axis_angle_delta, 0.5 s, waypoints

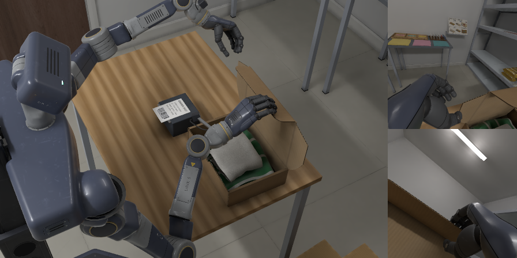R 648 -72 302, 94 -2 -33, 33 0 94, 27, tips 15 26 124, 21 68 126, 4 68 125, -12 69 122, -27 70 109. L 714 221 280, -2 -70 -71, -100 3 0, 31, tips 15 -24 125, 21 -70 125, 4 -70 125, -12 -70 121, -27 -72 109. Base. Camera -40 -885 1380, 32 58 -75, 88 -48 0

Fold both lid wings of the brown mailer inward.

right position: -4.2 -2.7 1.7; rotation: 0.38 0.86 0.35 5.0; gripper: 2.9; thumb: 0.0 -0.1 0.0; index: 0.0 0.1 0.0; middle: 0.0 0.1 0.0; ring: 0.0 0.0 0.0; little: 0.0 0.1 0.0
left position: 0.0 0.0 0.1; rotation: 0.96 -0.19 -0.20 0.4; thumb: 0.0 0.0 0.0; index: 0.0 0.0 0.0; middle: 0.0 -0.1 0.0; little: 0.0 0.0 0.0
base: 0.0 0.0 0.0
